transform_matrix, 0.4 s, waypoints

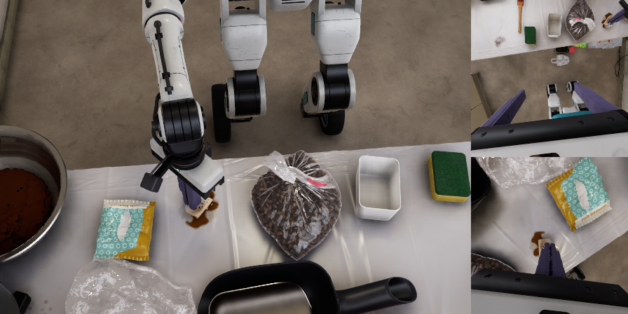R 638 -286 16, 0 0 -100, -74 -67 0, 3. L 392 126 370, 0 0 -100, 0 -100 0, 128. Camera 1117 -248 958, -51 5 -86, 8 100 0
right matrix: 0.673 -0.740 -0.002 0.638 -0.740 -0.673 0.001 -0.286 -0.002 0.001 -1.000 0.016; gripper: 0.003
left matrix: 1.000 -0.001 0.000 0.392 -0.001 -1.000 0.000 0.126 0.000 0.000 -1.000 0.370; gripper: 0.128

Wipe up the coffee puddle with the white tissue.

right matrix: 0.673 -0.739 -0.001 0.640 -0.739 -0.673 0.000 -0.289 -0.001 0.001 -1.000 0.016; gripper: 0.006
